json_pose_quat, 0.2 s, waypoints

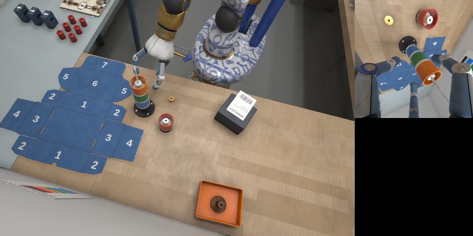R 481 -129 177, 43 -12 -89, 86 -23 45, 79, tips 0 -41 146, 44 25 146, -44 25 147. Base. Camera 797 107 718, -37 -14 -92, -46 88 5
{"arm": {"position": [0.481, -0.129, 0.177], "rotation": [0.185, 0.771, 0.594, 0.138], "gripper": 0.079, "thumb": [0.000, -0.041, 0.146], "index": [0.044, 0.025, 0.146], "middle": [-0.044, 0.025, 0.147]}, "base": [0.000, 0.000, 0.000]}

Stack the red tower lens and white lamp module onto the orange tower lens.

{"arm": {"position": [0.458, -0.107, 0.174], "rotation": [0.183, 0.755, 0.614, 0.144], "middle": [-0.043, 0.025, 0.147]}}
